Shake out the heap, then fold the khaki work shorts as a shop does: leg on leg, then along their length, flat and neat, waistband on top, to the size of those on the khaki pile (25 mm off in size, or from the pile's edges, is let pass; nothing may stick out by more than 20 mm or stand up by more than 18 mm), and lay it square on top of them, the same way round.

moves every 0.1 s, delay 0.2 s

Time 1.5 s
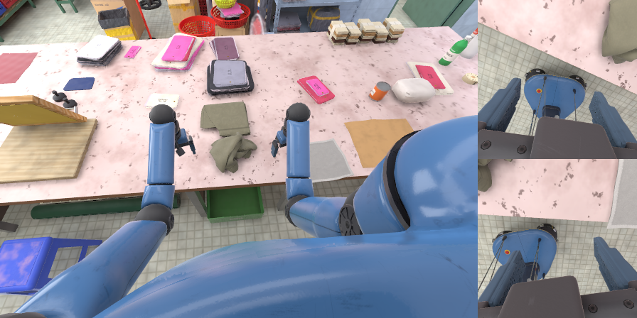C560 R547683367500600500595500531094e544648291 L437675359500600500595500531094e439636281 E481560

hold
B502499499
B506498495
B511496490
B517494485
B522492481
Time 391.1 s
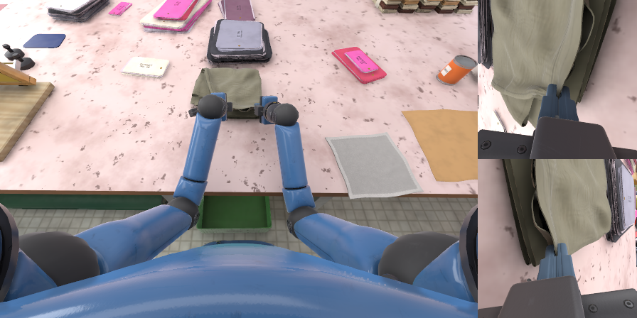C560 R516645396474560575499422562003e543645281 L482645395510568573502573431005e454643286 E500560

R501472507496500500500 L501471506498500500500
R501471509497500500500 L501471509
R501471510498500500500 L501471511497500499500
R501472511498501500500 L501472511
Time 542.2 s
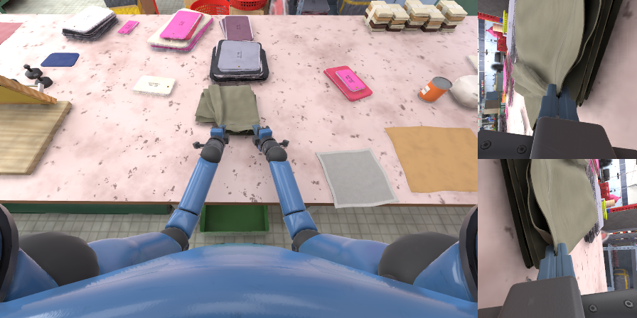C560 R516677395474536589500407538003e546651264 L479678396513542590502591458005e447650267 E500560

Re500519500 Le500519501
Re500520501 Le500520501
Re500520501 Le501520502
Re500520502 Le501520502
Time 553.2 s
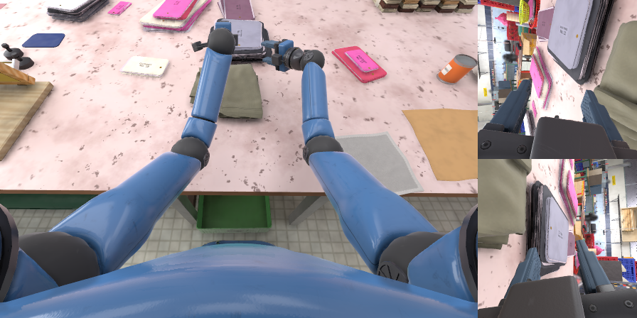C560 R523618443442529576482404523050e553616320 L485602441501541591499591459070e464614319 E500560

R500522500e500519500 L500522500e500521499
R500518500e500518501 L500518499e500520500
R500518500e500519501 L500518499e500520500
R500520499e500520500 L500520500e500521500
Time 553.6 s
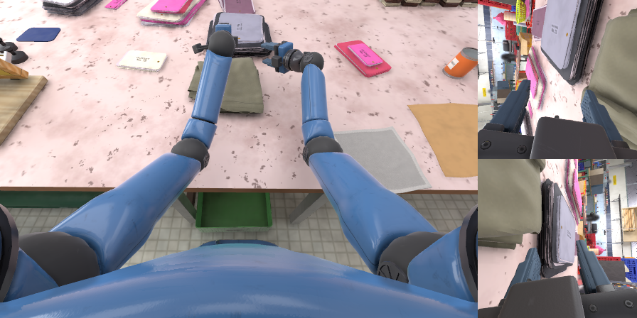C560 R523619443442529576482404523050e553616319 L485604441501541591499591459070e463615318 E500560

R500519499e500520500 L500519500e500520500
R500519500e500519501 L500519500e500520500
R500518500e500519501 L500517500e501520500
R500513500e500518501 L500513499e501518502
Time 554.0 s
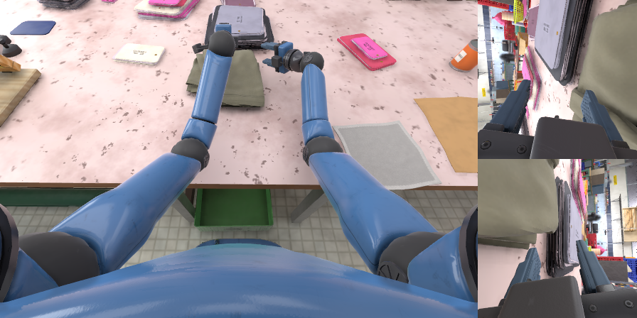C560 R524619443442529576482404523050e553616319 L485604441501541591499591459070e464615318 E500560

Re500510501
hold
hold
hold
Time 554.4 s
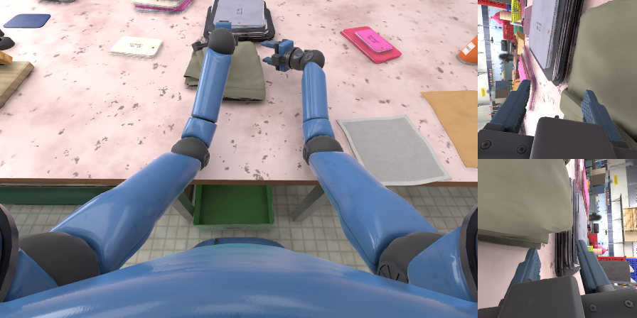C560 R523617443442529576482404523050e553614319 L485602441501541591499591459070e464613318 E500560

hold
R498501500
R496501501500499500500 L500500500
R494502503
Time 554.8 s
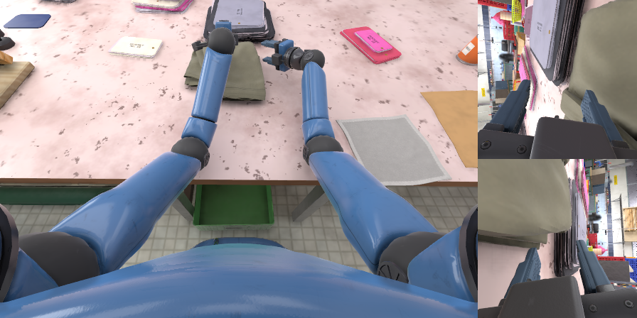C560 R523617443442529576482404523050e553614320 L485602441501541591499591459070e464613318 E500560

R493502504500499501500
R491502504
R490501505500499501500
R490500506
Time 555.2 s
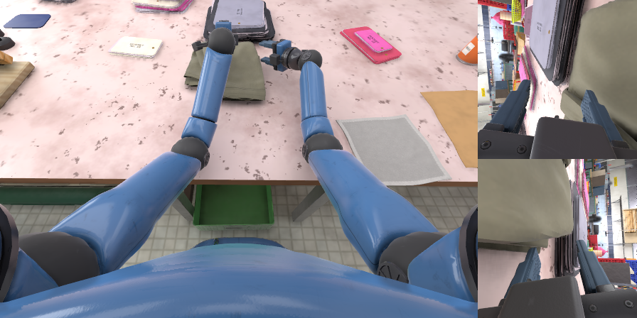C560 R521618444441529575482404523050e552612321 L485602441501541591499591459070e464613319 E500560

R491500506
R491500506501500500500
R490500506
R491499506
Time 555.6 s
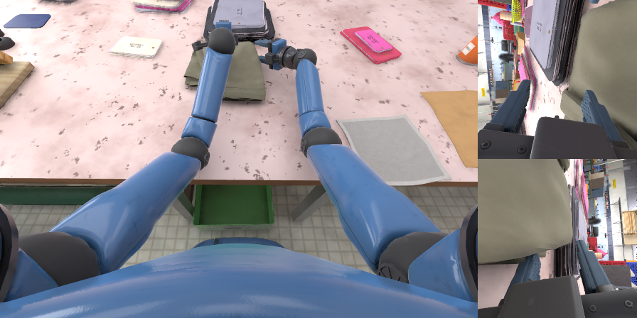C560 R517619447440528575483404522050e551609323 L485602441501541591499591459070e464613318 E500560

R493499506
R495499504
R496499502
R498499501
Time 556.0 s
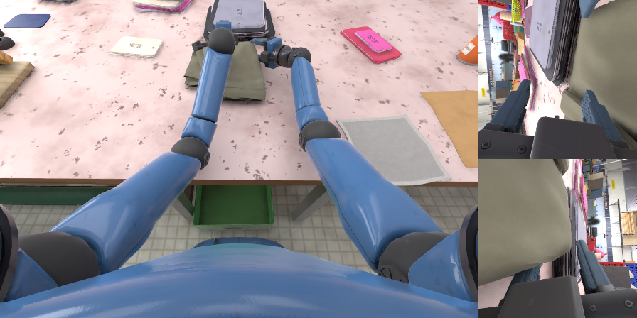C560 R513619450440528575483404522050e549604326 L485602441501541591499591459070e464613318 E500560

hold
R500500500
hold
hold
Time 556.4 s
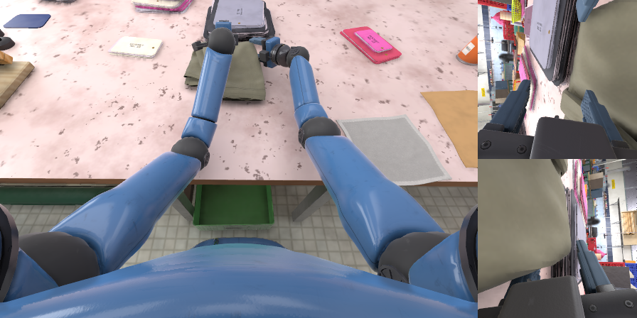C560 R512619451440528575483404522050e548603326 L485602441501541591499591459070e464613318 E500560

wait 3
R500498500
R499497500
R498495501
R498494502
R497494502
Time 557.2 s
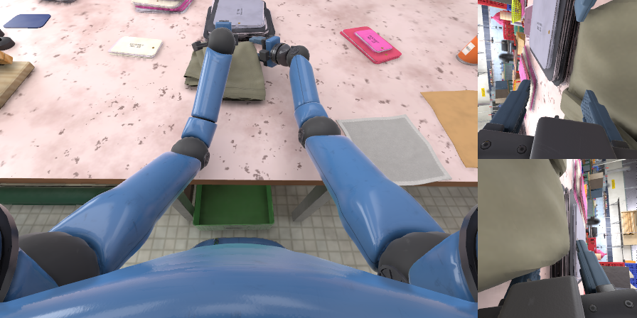C560 R512617451440528575483404522050e548603327 L485602441501541591499591459070e464613318 E500560

R496495502
R495495503
R494496503
R494497503
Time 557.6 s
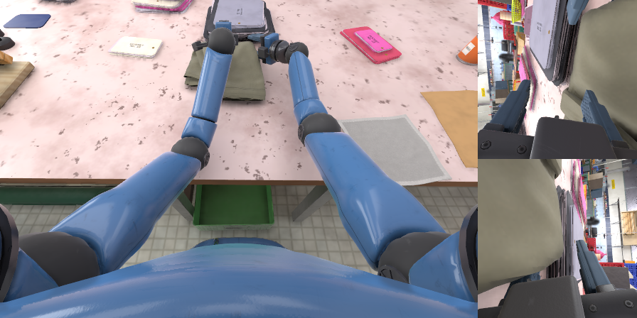C560 R510616452440528575483404522050e547601328 L485602441501541591499591459070e464613318 E500560

R495498503
R496498502
R497500501
hold
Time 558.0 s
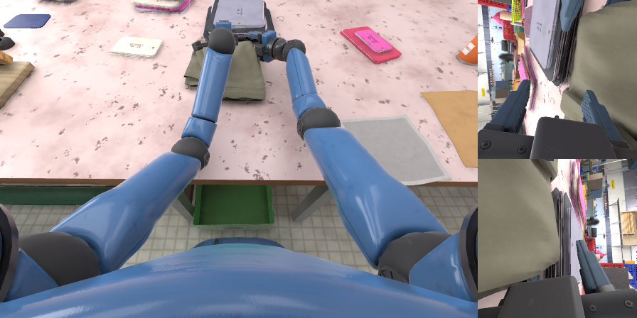C560 R508614453440528575483404522050e546597329 L485602441501541591499591459070e464613318 E500560

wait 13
R499500500500500500460
R500501500500500500460
R500502500500500500460
R500503499
